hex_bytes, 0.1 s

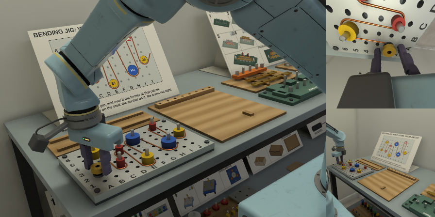R -165 324 549, 0 100 1, 85 0 -53, 35. Camera 368, -2 37 93, 100 6 0

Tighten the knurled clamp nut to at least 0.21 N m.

7DA809802805806576820
